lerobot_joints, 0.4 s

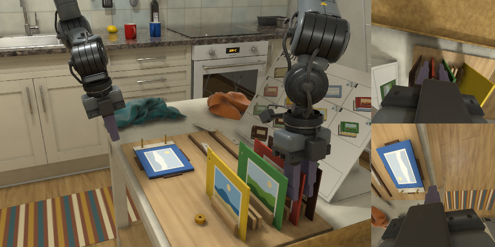R joints -15 -6 -23 105 11 -93 -9, 308 -39 907, -6 20 -98, 33 -92 -21, 0. L joints 62 37 -89 56 -58 -14 125, 578 355 911, 13 4 -99, 34 -94 0, 24. Torso joints 611. Base. Camera 1111 113 1283, -92 4 -40, 4 100 1
{"right_j1.pos": -15.1, "right_j2.pos": -6.0, "right_j3.pos": -23.2, "right_j4.pos": 105.3, "right_j5.pos": 11.0, "right_j6.pos": -93.0, "right_j7.pos": -9.2, "right_grip.pos": 0, "left_j1.pos": 62.5, "left_j2.pos": 36.8, "left_j3.pos": -89.3, "left_j4.pos": 56.0, "left_j5.pos": -57.6, "left_j6.pos": -13.7, "left_j7.pos": 125.4, "left_grip.pos": 25, "t1.pos": 611.4, "forward.pos": 0.0, "left.pos": 0.0, "turn_left.pos": 0.0}

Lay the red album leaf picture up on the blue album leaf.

{"right_j1.pos": -15.2, "right_j2.pos": -6.0, "right_j3.pos": -23.2, "right_j4.pos": 105.4, "right_j5.pos": 11.0, "right_j6.pos": -93.0, "right_j7.pos": -9.2, "right_grip.pos": 0, "left_j1.pos": 62.4, "left_j2.pos": 36.9, "left_j3.pos": -89.2, "left_j4.pos": 56.1, "left_j5.pos": -57.5, "left_j6.pos": -13.7, "left_j7.pos": 125.5, "left_grip.pos": 0, "t1.pos": 611.4, "forward.pos": 0.1, "left.pos": -0.1, "turn_left.pos": 0.0}
